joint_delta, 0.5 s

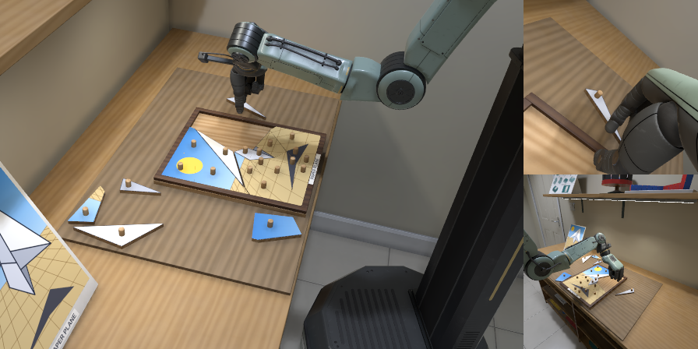R joints 16 13 87 -37 -97 81, 522 -253 85, 0 1 -100, -23 -97 -1, 14, tips 19 33 148, 21 79 150, 8 52 90, -13 48 79. Torso joints 765. Base. Camera 624 994 895, -11 -76 -64, -99 7 8

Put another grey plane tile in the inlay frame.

R612570390508596446499t500501500i500499500m500500500r500500500 B500500500
